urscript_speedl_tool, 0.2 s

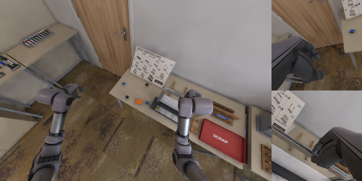R 346 586 233, 2 100 7, 52 -7 85, 5, tips 15 37 124, 21 57 126, 5 57 125, -12 43 55, -28 40 51. L -401 599 278, 0 100 1, 0 1 -100, 33, tips 15 -22 124, 23 -71 126, 5 -71 126, -11 -40 66, -27 -38 59. Base. Head 0 63. Camera 885, 0 89 45, 100 0 0

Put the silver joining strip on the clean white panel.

speedl(in_tool([0.000, 0.000, 0.025, 0.01, 0.02, 0.00]), a=5) # right
rq_move(255) # right
set_thumb([0.000, 0.000, 0.000]) # right
set_index([0.000, 0.000, 0.000]) # right
set_middle([0.000, 0.000, 0.000]) # right
set_ring([0.000, 0.000, 0.000]) # right
set_little([0.000, 0.000, 0.000]) # right
speedl(in_tool([0.000, 0.000, 0.000, 0.00, 0.00, 0.00]), a=5) # left
rq_move(166) # left
set_thumb([0.000, 0.000, 0.000]) # left
set_index([0.000, 0.000, 0.000]) # left
set_middle([0.000, 0.000, 0.000]) # left
set_ring([0.000, 0.000, 0.000]) # left
set_little([0.000, 0.000, 0.000]) # left
set_base([0.000, 0.000, 0.00])
set_head([0.00, 0.00])
